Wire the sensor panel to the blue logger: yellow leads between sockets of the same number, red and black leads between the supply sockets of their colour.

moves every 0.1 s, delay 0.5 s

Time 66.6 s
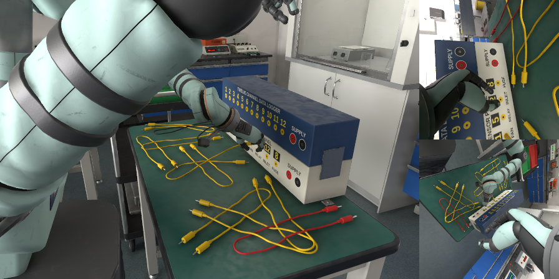C523 R526504374554580475476544587008t513525605i513554605m506537563e495495307 L526592439519577561405500530008t513476604i513446605m505463562e458543483

L499504498
hold
L499498500500500500500
hold
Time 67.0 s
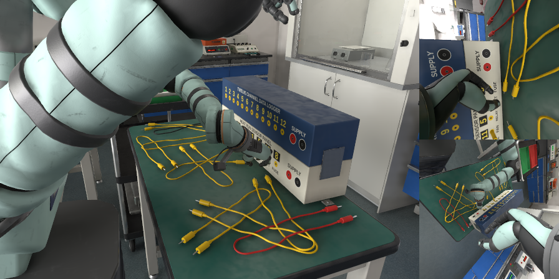C523 R526504374554580475476544587008t513525605i513554605m506537563e495495307 L528600433501576565400498504008t513476604i513446605m505463562e470547469

L499499500
L499503500
L499507500
L499513500
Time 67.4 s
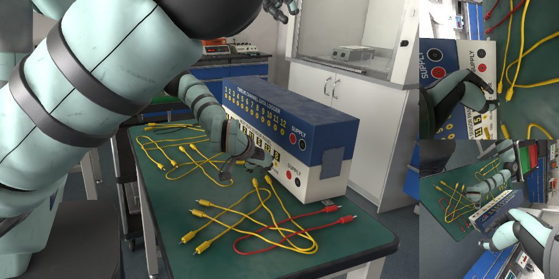C523 R526504374554580475476544587008t513524605i513554605m506537563e495495307 L528603432497576565400498498008t513476604i513446605m505463562e472549466

L498518500
L498517500
L499513500
L499508500
L499504500
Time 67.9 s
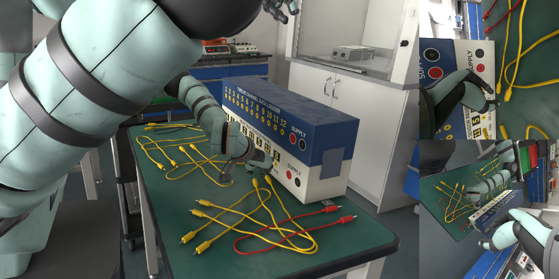C523 R526504374554580475476544587008t513525605i513554605m506537563e495496307 L528605432497576565400498498008t513476604i513446605m505463562e472550466

hold
L498500500
Li500499500
hold
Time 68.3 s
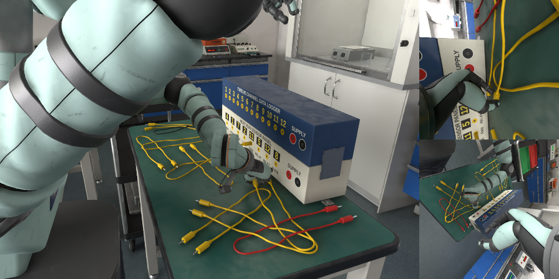C523 R526504374554580475476544587008t513525605i513554605m506537563e495496307 L528613432497576565400498498008t513476604i513446605m505463562e472555465

Lt500498500i500502500
Lt500496500i501504500
hold
Lt500496500i501505500
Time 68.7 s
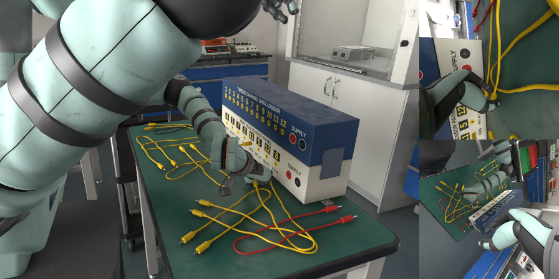C523 R526504374554580475476544587008t513524605i513554605m506537563e495496307 L528614432497576565400498498008t513476604i513446605m505463562e472556465

Lt500497500i501505500
Lt500497500i501506500
Lt500499500i501505499
Lt501493497i502511496m500500498
Lt501487495i503516493m500500497
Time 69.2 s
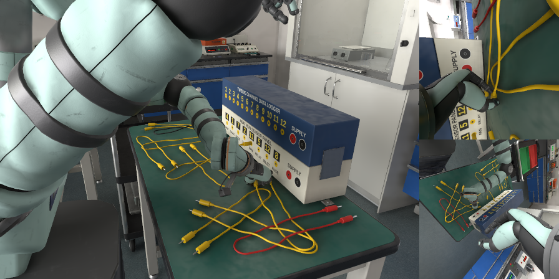C523 R526504374554580475476544587008t513525605i513554605m506537563e495496307 L528614432497576565400498498004t513472604i513447606m505463562e472556465

Lt501485494i503517493
Lm500500497
hold
Lt502486495m500500497
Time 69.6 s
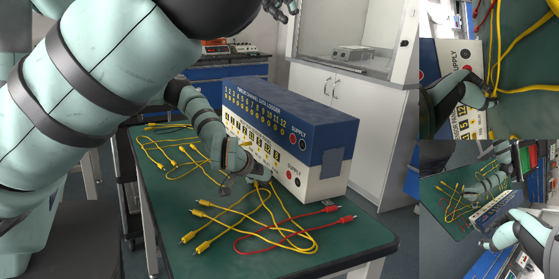C523 R526504374554580475476544587008t513525605i513554605m506537563e495496307 L528614432497576565400499498003t513471605i513449606m505463562e472556465

hold
hold
L498496500m500500498
L498491500
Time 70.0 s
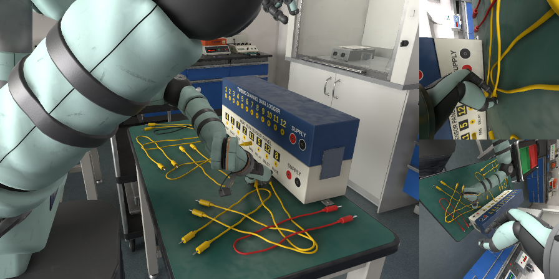C523 R526504374554580475476544587008t513524605i513554605m506537563e495496307 L528614432497576565400498498001t513470604i513450605m505463558e472556465

L499484500t501488496i502513495m500500498
L499478500500501500500t501493498i502508497m500500498
L497477501500504500500t500494499i501507498
L495480502500507500500m500499499
L494486505500511499500t501493498
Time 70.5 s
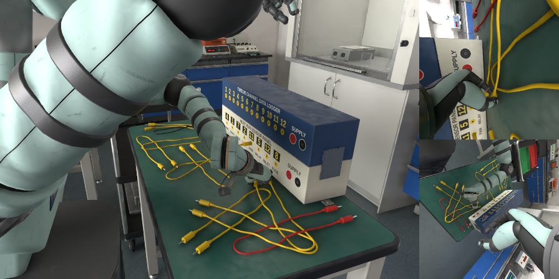C523 R526504374554580475476544587008t513525605i513554605m506537563e495496307 L528613432497576565400498498001t513470604i513450605m505463556e472556465

L493490507500515499500
L492493508500518499500
L491495508500518499500e479494524
L491495507500518499500
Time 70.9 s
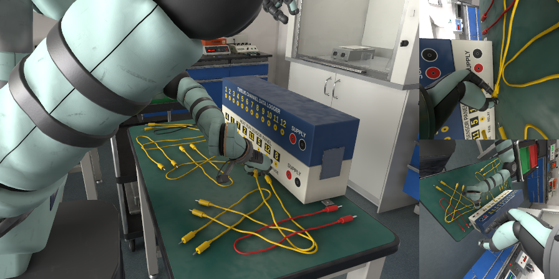C523 R526504374554580475476544587008t513525605i513554605m506537563e495495307 L528605432500576565400498502002t513471604i513450605m506463554e471551468

L491494507499518499500t500494498
L491494507499519499500t500493498
L490494508500519499500t500491497i502510497
L490494508499518499500t500490497i502512496
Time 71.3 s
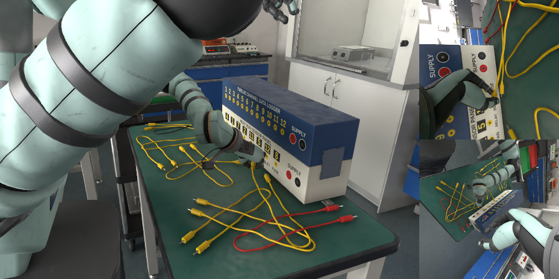C523 R526504374554580475476544587008t513525605i513554605m506537563e495496307 L526601435516576563403499526002t514471604i513450606m506462553e464549477

L491494507499518499500t500488496i502513495
L492494508499518499500t500486495i502515494
L492495508499518500500t500488496i502513495m500500499
L493496508499519500500t501487495i503514495
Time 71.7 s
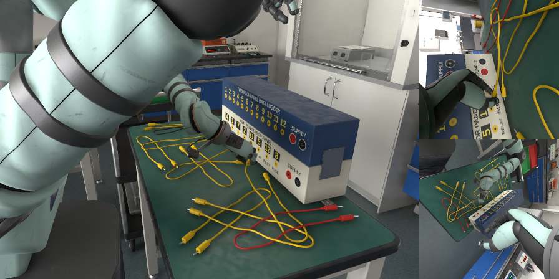C523 R526504374554580475476544587008t513524605i513554605m506537563e495496307 L523599438535576555415501552002t514471604i513450606m506462553e453546487

L495497509499519500500t501485494i503515494
L497499509499518500500e486483503
L500500509499516500500t501487495i502514494
L504503508499513500500t501489496i501513495
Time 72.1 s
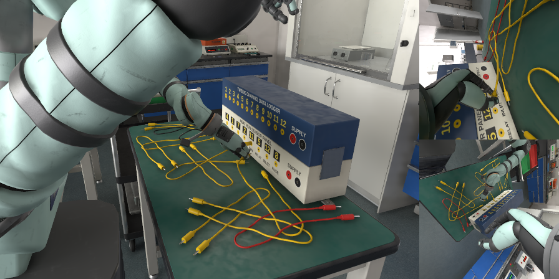C523 R526504374554580475476544587008t513524605i513554605m506537563e495496307 L519597442549576542432503574001t513470604i513450605m506462553e441542495

L508507507499509500500t500494498i500508497
L512509506500505499500t500495499i500507498
L513509505m500500501
L509507503t500494498
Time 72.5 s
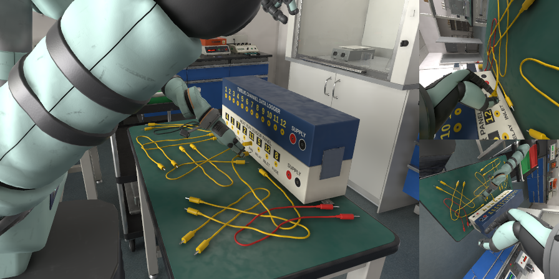C523 R526503374554580475476544587008t513525605i513554605m506537563e495495307 L518597446559576526455504589001t514470604i514450606m506462552e431536498

L505504501
hold
hold
L499499499
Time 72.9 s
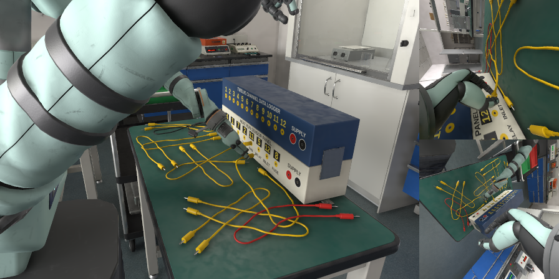C523 R526504374554580475476544587008t513524605i513554605m506537563e495495307 L523601449562576519466505594002t513471604i514450605m506462552e434532497

hold
hold
hold
L501499498500502501500
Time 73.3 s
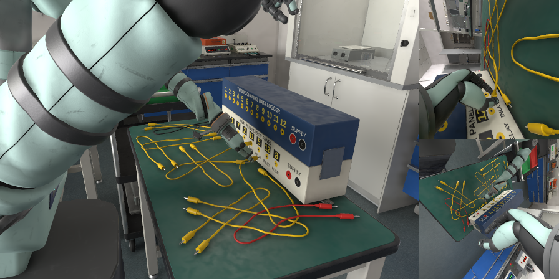C523 R526504374554580475476544587008t513524605i513554605m506537563e495495307 L525603450562576519466505594002t513470604i514449606m506462553e437533496

L504499500500504500500
L507499501500505500500
L507498503500505500500
L507496504500504500500t501493498i501509497
L506497503t501494499i501508498
L504498501501500500500
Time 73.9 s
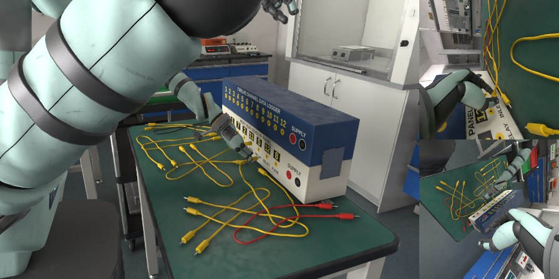C523 R526504374554580475476544587008t513525605i513554605m506537563e495495307 L526603450562577518467505594002t513470604i514449606m506462553e438531495

L502499500t500494498
L501499500
Lt499493498i501509497
Lt499492497i501510496
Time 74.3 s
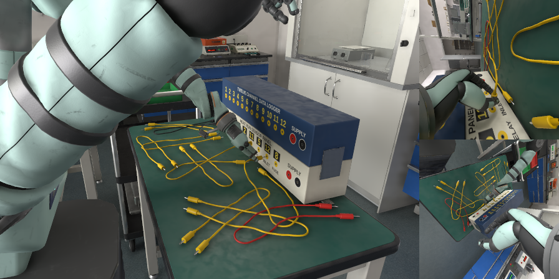C523 R526504374554580475476544587008t513525605i513554605m506537563e495495307 L529603451563576513474505596002t514470604i514449606m506462553e445522488

Lt499490497i501512496
Lt500487496i502514495
L501498500t500486495i503515494
L502498501i503516494
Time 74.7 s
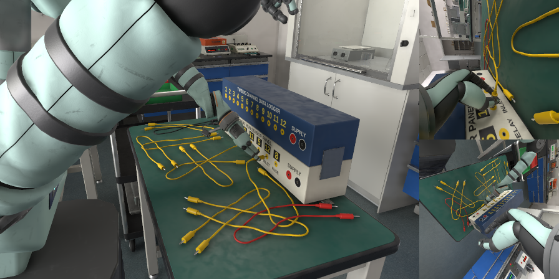C523 R526504374554580475476544587008t513525605i513554605m506537563e495495307 L531603452563576513474505596002t515470604i514450606m506462553e446521487

L503499501m500500499
L503499501
hold
hold
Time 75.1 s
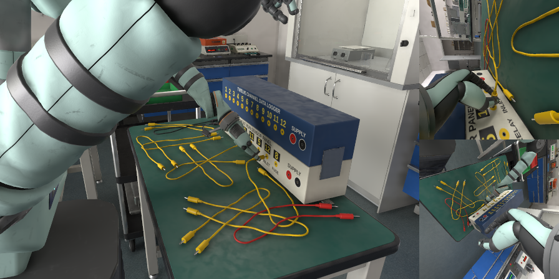C523 R526504374554580475476544587008t513525605i513554605m506537563e495495307 L531603452563576513474505596001t515470604i513450606m506462553e447521487

Lt498490496i501513495
Lt499497499i500504499
L502499500t500501500i500499500
Lt500501500i501499500
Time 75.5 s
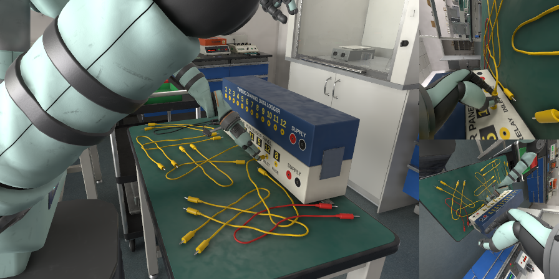C523 R526504374554580475476544587008t513525605i513554605m506537563e495495307 L531602452563576513474505596001t516469604i514450606m506462553e447520486

Lt500502500i501499500
Lt499503500i500497500m500500502
Lt498504501i499497500m500501505
hold
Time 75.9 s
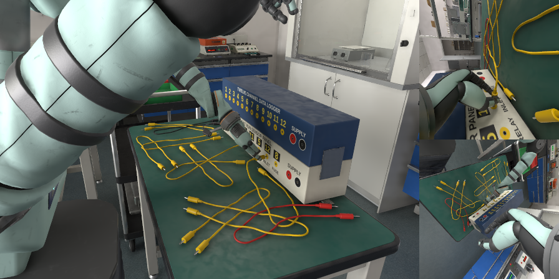C523 R526504374554580475476544587008t513525605i513554605m506537563e495495307 L532602452563576513474505596002t516470604i513449606m506462552e448520486

Lm500500505
Lt498501500m500500502
L499499499t499501500m500500502
L498500497500497499500m500500502
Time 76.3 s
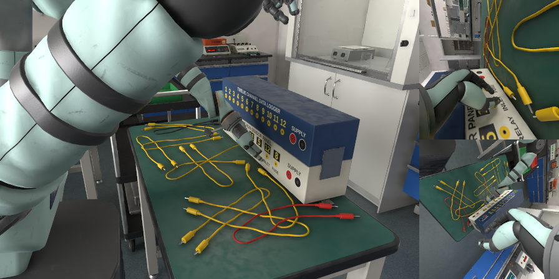C523 R527504374554580475476544587008t513525605i513554605m506537563e495495307 L532603452563576513474505596005t515472604i514447606m506462553e448521486

L496500496500493499500
L493501495500491499500m500500502
L492501495500490499500
L493500498500491498500m500500502
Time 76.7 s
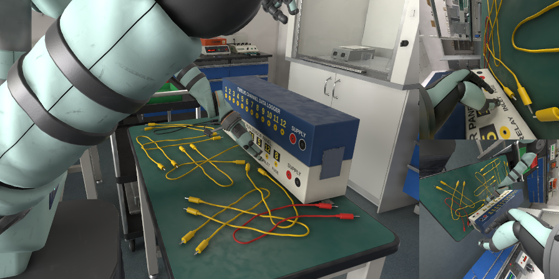C523 R526504374554580475476544587008t513525605i513554605m506537563e495495307 L532603452563576513474505596008t513475605i513446606m506463558e448521486

L496498499500492497500
L499498498500495498500
L499498498
hold
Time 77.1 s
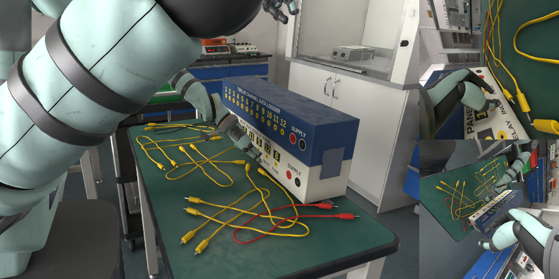C523 R526504374554580475476544587008t513524605i513554605m506537563e495495307 L530604451562576520464505593008t513475605i513446606m506463561e442531493

hold
hold
hold
hold
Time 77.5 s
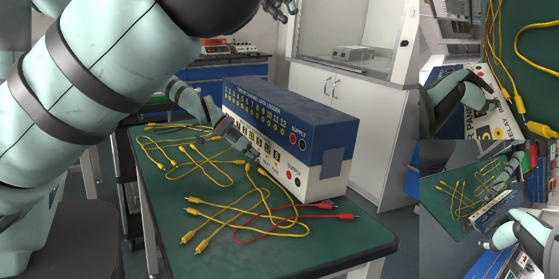C523 R526504374554580475476544587008t513524605i513554605m506537563e495495307 L529604451561574526455506589008t513475605i513446606m506463562e436544497

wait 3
L499498499
L499497499
L499496499
hold
L499496499
L498494498
L496492498
L496490498
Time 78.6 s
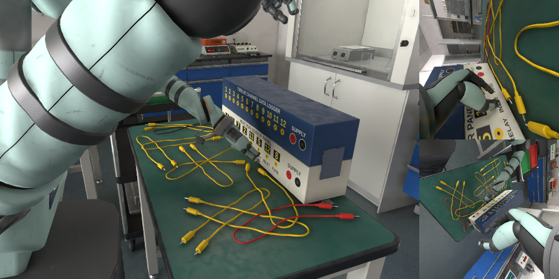C523 R526504374554580475476544587008t513525605i513554605m506537563e495495307 L529604451561574526455506589008t513475605i513446606m506463562e435544497

L496491498
L497494498
hold
hold
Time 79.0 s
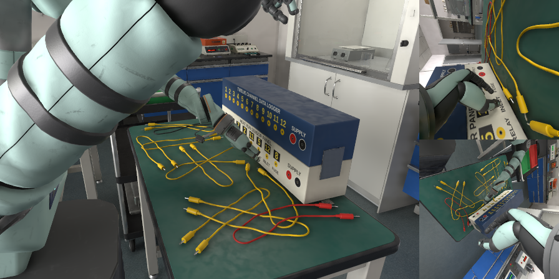C523 R526504374554580475476544587008t513525605i513554605m506537563e495495307 L529602451561574526455506589008t513475605i513446606m506463562e435543498

L499498499
hold
L500499498501500501500
L504501497503501504500
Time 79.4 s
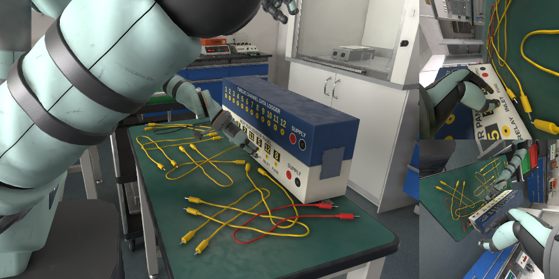C523 R526504374554580475476544587008t513524605i513554605m506537563e495495307 L527599451561574526455506589008t513475605i513446606m506463562e434541498

L508504497506503507500
L512506497508504511500
L515507496510504513500
L515508495511504513500
L514508495510504513500
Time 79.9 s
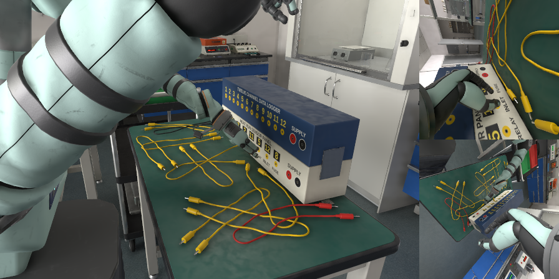C523 R526504374554580475476544587008t513525605i513554605m506537563e495495307 L528600450560575527455504589008t513475605i513446606m506463562e434541498

L511509497506503509500
L506510499503501505500
L503510500
L501509500
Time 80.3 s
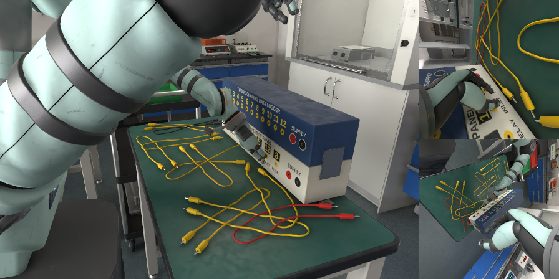C523 R526504374554580475476544587008t513524605i513554605m506537563e495495307 L534603449550580534462485591008t513475605i513446606m506463562e446533491

L498507499
L495505497
L492503496
L489501495
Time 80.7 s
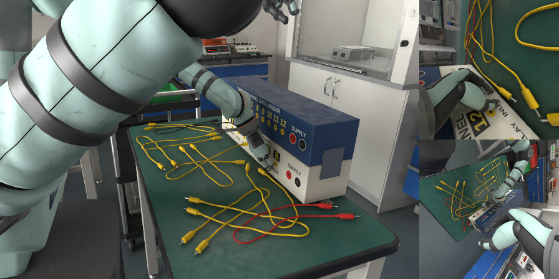C523 R526504374554580475476544587008t513525605i513554605m506537563e495495307 L538608449541582539467473591008t513475605i513446606m506463562e455533484

L487499495
L488497496i499500500
L492492497500499499500
L495487497499497498500
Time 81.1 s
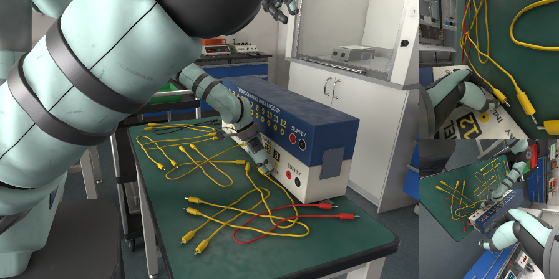C523 R526504374554580475476544587008t513524605i513554605m506537563e495495307 L537612448541582539467473591008t513475605i513446606m506463562e456535484

L496485497498492496500e497493501
L496487497497488494500e496495502
L496489497496485493500
L497489496495485492500
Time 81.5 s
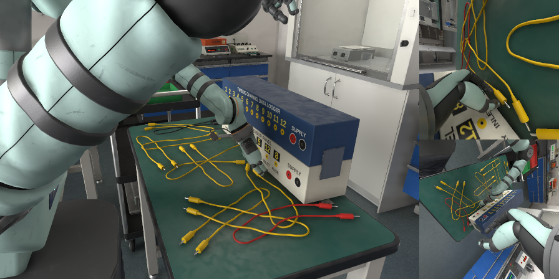C523 R526504374554580475476544587008t513524605i513554605m506537563e495495307 L533611447541582539467473590008t513476605i513446605m506463562e454534485

L497491497496487493500
L497492498497490494500
L498494498498494496500
hold
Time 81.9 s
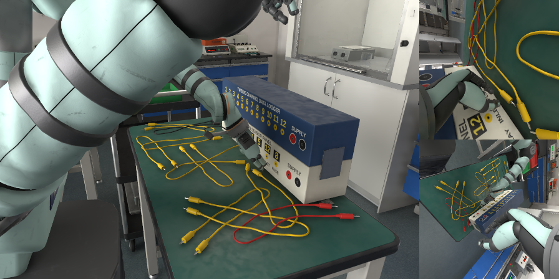C523 R526504374554580475476544587008t513525605i513554605m506537563e495495307 L531606446542581542453480586008t513476605i513446606m506463562e452531486

hold
hold
hold
L499499499
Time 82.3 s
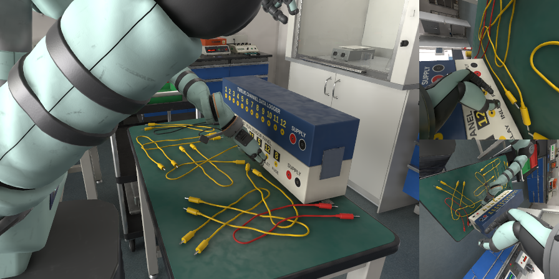C523 R526504374554580475476544587008t513524605i513554605m506537563e495495307 L530603445542579545437490577008t513476605i513446606m506463562e449535489

L498500499
hold
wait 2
L498495498
L497491496
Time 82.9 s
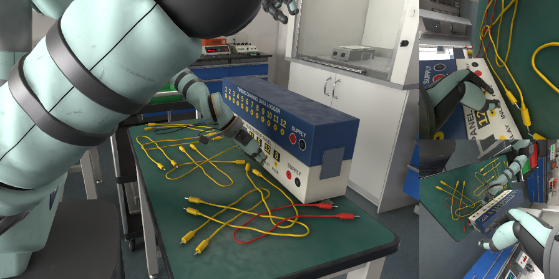C523 R526504374554580475476544587008t513525605i513554605m506537563e495495307 L530603445542579545436490576008t513476605i513446606m506463562e449535489

L495486493500499500500
L494484492500497500500
L495486493499494499500
L497490495497491498500
L498496498496487497500
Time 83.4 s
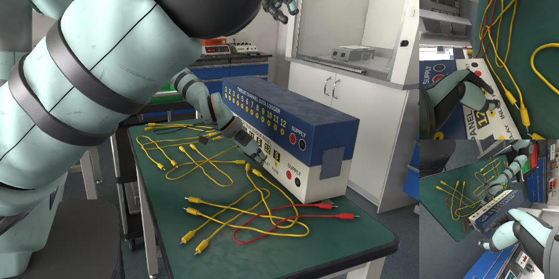C523 R526504374554580475476544587008t513525605i513554605m506537563e495495307 L530602445542579545436490576008t513476605i513446606m506463562e449535489

L500499500496484496500
L501501501497484496500
L501502501497484496500
L500500500497483495500e511505493
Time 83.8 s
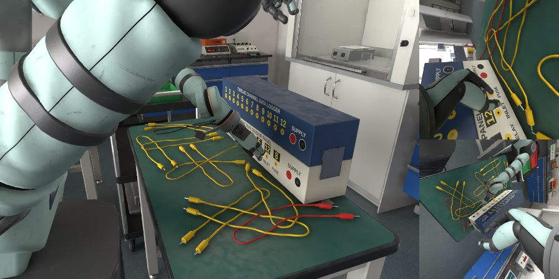C523 R526504374554580475476544587008t513525605i513554605m506537563e495495307 L528597442540579546433491573008t513476605i513446606m506463562e449532489

L500501500497483495500
L500501500497483495500
L499500500498483495500
L499500500498484495500
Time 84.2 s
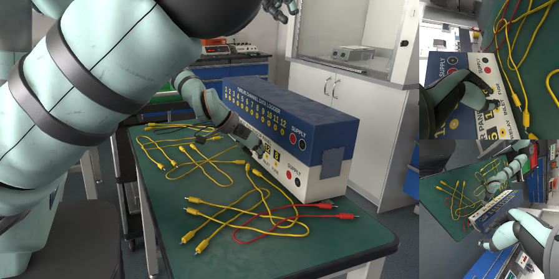C523 R526504374554580475476544587008t513525605i513554605m506537563e495495307 L528597442533580550418499557008t513476605i513446606m506463562e451535488

L499501501498484495500
L499500501499483495500
L499500500500483495500
L499500500500483495500e514505487
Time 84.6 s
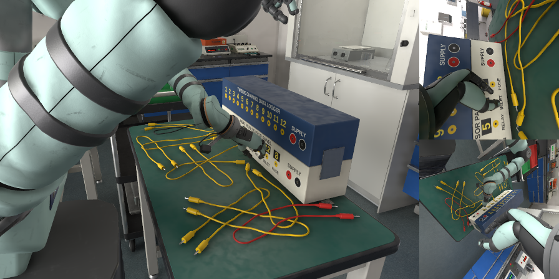C523 R526504374554580475476544587008t513525605i513554605m506537563e495495307 L528598443526581553406508534008t513476605i513446606m506463562e455538485

L499500500500483494500
L499500500500484494500
L500501501500484494500
L502502502501483495500
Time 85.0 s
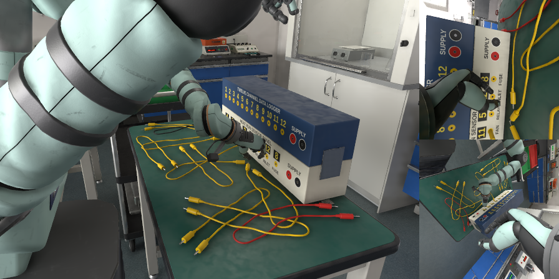C523 R526504374554580475476544587008t513525605i513554605m506537563e495495307 L528599444518581556402516509008t513476605i513446606m506463562e460541481

L504504502501483495500
L507505503502485495500
L508506504502487495500
L506505503501490496500
